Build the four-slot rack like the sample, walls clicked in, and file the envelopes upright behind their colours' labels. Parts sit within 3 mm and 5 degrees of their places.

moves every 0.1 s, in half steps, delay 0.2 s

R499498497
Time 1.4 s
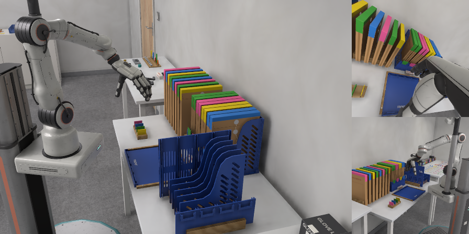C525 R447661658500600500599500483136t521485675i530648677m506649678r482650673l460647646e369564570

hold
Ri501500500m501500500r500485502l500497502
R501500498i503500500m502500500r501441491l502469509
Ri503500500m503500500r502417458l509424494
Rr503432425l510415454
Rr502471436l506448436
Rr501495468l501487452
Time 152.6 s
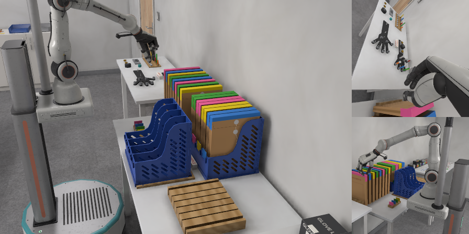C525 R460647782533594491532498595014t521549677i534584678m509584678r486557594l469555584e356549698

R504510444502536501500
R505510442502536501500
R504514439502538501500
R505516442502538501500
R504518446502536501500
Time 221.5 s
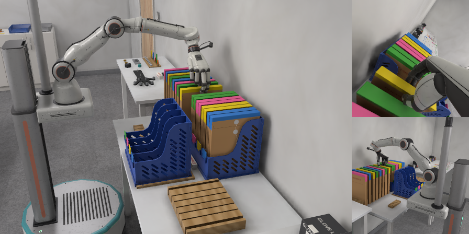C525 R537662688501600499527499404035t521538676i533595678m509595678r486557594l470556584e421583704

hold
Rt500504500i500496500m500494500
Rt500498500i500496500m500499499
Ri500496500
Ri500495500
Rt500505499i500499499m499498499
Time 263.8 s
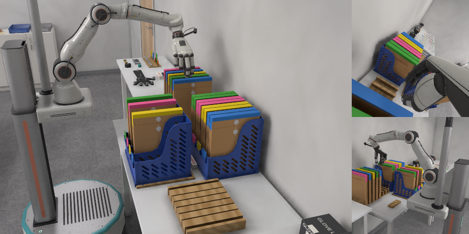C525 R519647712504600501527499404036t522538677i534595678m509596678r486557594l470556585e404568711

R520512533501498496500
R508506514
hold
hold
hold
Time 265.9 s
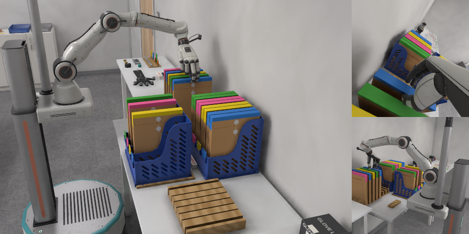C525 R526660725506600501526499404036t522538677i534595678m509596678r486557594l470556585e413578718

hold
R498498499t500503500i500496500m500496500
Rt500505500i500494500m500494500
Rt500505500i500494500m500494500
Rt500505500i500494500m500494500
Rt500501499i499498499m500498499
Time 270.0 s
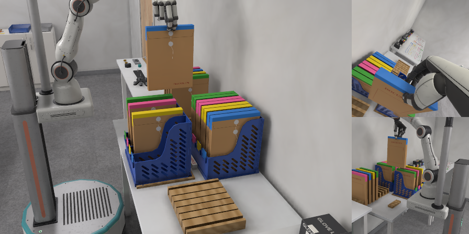C525 R494575665506600502526501403024t521543676i534588678m509589678r485561579l469560572e382555694

R482498401
R482500401
R484496402
R482492401
R482492397496500499500
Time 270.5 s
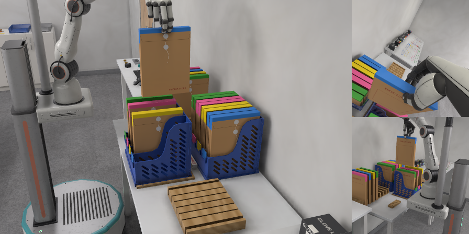C525 R489573637506600502526500404024t521543676i534588678m509589678r485561579l469560572e380554688

R480494394
R481504399
R484516408
R487528427
R490534443
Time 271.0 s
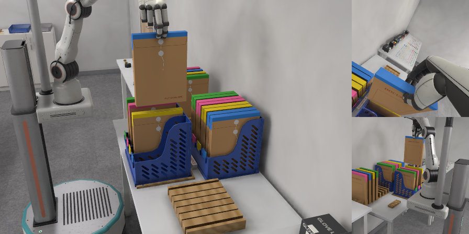C525 R485574608506600501527500404024t521543676i534588678m509589678r485561579l469560572e383556679

R494534466
R496528483
R497520497
R497512501
hold
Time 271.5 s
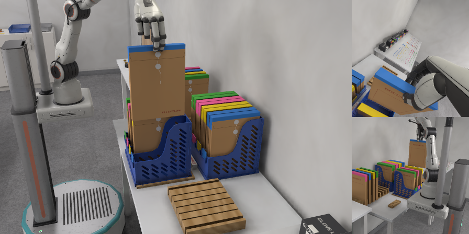C525 R483583594506600501527499404024t521543676i534588678m509589678r485561579l469560572e382557675

R499496504
hold
hold
hold
hold
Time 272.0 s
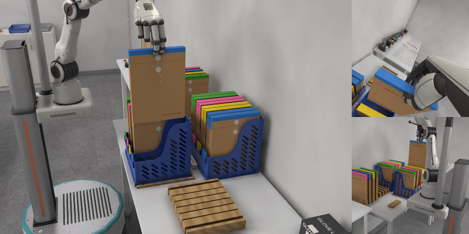C525 R483586594506600500526499404024t521543676i534588678m509589678r485561579l469560572e381556675

R496494505
R495494507
hold
hold
hold
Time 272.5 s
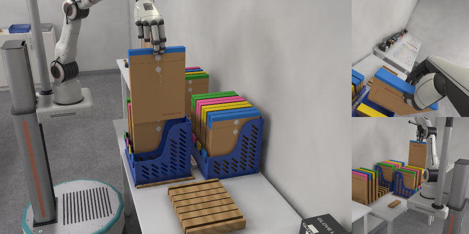C525 R483586594506600500526499404024t521543676i534588678m509589678r485561579l469560572e381556676

R497508501
R499522502
R501544503
R506562502
R506582502500502500500
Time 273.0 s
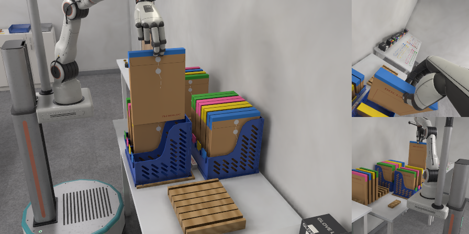C525 R483589594506600500526499404024t521543676i534588678m509589678r485561579l469560572e380556676

R507596503
R507604503
R506602502
R503598499
R500592496
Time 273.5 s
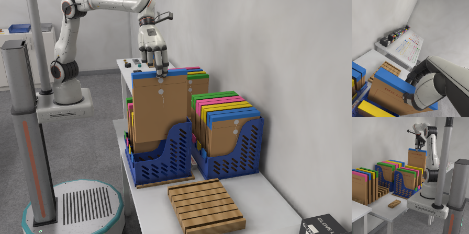C525 R485613594506600501526499403024t521543676i534588678m509589678r485561579l469560572e379555678

R498588493
R497582492
R496578494
R496570494
R495556496
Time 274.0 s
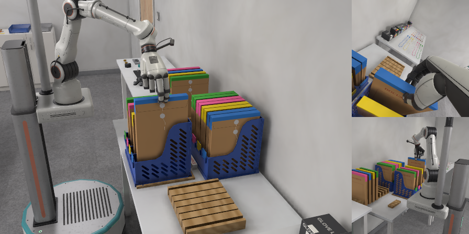C525 R486641593506600501526499403024t521543676i534588678m509589678r485561579l469560572e382556676

R497544497
R496528499
R497514501
R497502503
hold
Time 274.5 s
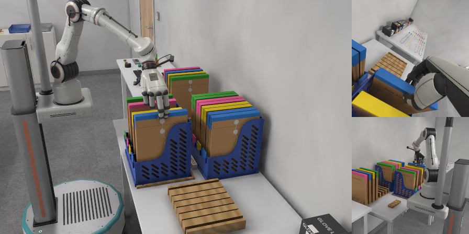C525 R486657591506600501526499403024t521543676i534588678m509589678r485561579l469560572e385558673

hold
hold
hold
R497494501
hold
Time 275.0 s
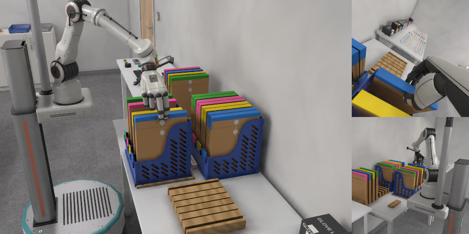C525 R486658591506600501526499403024t521543676i534588678m509589678r485561579l469560572e385559673

R498494499
hold
hold
hold
R497498503
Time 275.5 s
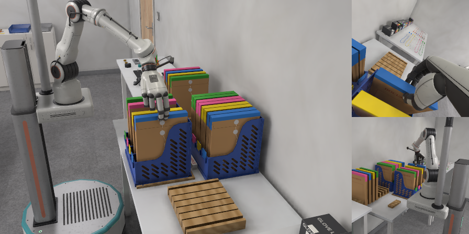C525 R486658591506600501526499403024t521543676i534588678m509589678r485561579l469560572e385559673

R497504503
R499506502500502500500
R499502502
R497500503
R497500503
